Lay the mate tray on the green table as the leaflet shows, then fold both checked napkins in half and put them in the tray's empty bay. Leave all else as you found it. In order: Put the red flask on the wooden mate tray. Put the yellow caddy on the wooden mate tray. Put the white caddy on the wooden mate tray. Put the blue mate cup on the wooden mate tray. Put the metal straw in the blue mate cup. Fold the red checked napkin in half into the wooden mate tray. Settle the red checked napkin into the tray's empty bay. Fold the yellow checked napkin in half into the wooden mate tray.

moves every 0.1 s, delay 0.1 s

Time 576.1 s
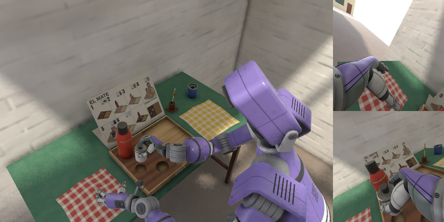C543 R474748440419558497496500600049t514515624i521578625m504579625r487576621e578744448 L448743390469550581593500536095t515508624i521398626m504398626r488398622e533728302

R498527496e504504494
R499519498e503502496
R500512499e502501498
Re500501500
hold
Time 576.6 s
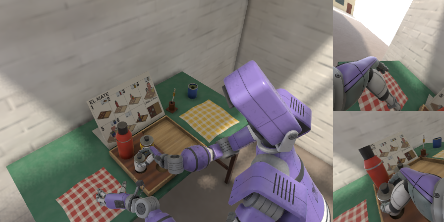C543 R473759438419558497496500600049t514515624i521578625m504579625r487576621e579745446 L448743390469550581593500536095t515508624i521398626m504398626r488398622e533729302

hold
hold
hold
R501501499500500499500
R502504499
R501510499500500499500
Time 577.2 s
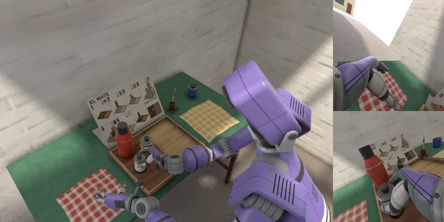C543 R473759438419559497496500600049t514515624i521578625m504579625r487576621e579745446 L448743390469550581593500536095t515508624i521398626m504398626r488398622e533729302

R501515500
R500517500
R500514500
R500509500
Rt503524495i499487498m501492498
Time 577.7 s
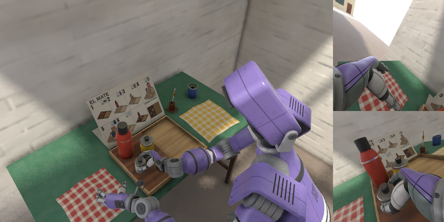C543 R473767438419559497496500600049t514515624i521578625m504579625r487576621e580746445 L448743390469550581593500536095t515508624i521398626m504398626r488398622e533729302

hold
hold
Rt501512498i500493499m500496499r500499500
Rt499500500i501500500m499500500r500501500
Rt499499500i500501500m500501500
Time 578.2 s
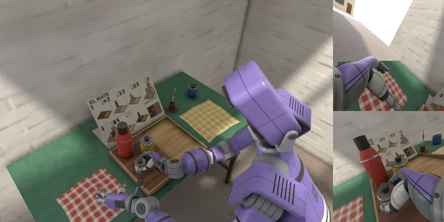C543 R473767438419559497496500600050t515514624i521578625m504579625r487576621e580746445 L448743390469550581593500536095t515508624i521398626m504398626r488398622e533729302

Rt499499500i500502500m500502500r500502500
Rt500499500i500502500m500503500r500503500
Rt500498500i500503500m500503500r500504500
Rt501492500i500508500m500508500r500510500
Rt501488500i500513500m500512500r500515500
